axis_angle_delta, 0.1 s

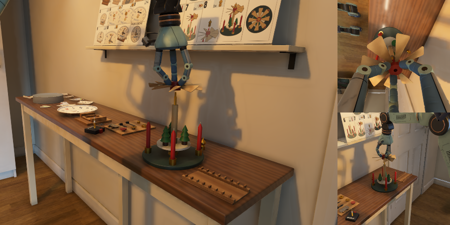R 516 -87 236, 12 -4 -99, 93 -35 13, 26, tips 0 -16 146, 20 11 146, -21 12 146. Base. Camera -22 -582 305, 71 67 -22, 69 -72 4

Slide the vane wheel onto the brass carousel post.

position: -0.1 -0.2 -0.2; gripper: 1.1; thumb: 0.0 0.3 -0.1; index: -0.8 -0.3 -0.3; middle: 1.0 -0.3 -0.4
base: 0.0 0.0 0.0
